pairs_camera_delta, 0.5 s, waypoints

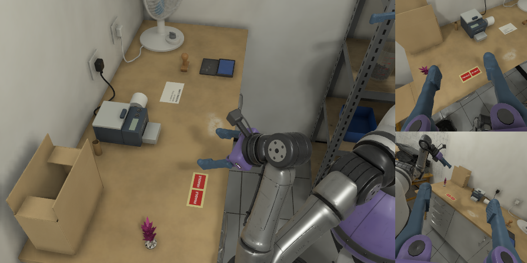R 533 -287 1020, -91 35 -24, -42 -69 59, 100. L 38 40 864, -65 3 76, 48 -76 44, 78. Camera 965, 1 -69 -72

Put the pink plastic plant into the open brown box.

R: position x=+0 y=+0 z=+0 | L: position x=-81 y=+110 z=+28 rotation rx=-9.5 ry=-12.0 rz=-18.8 grip=-12
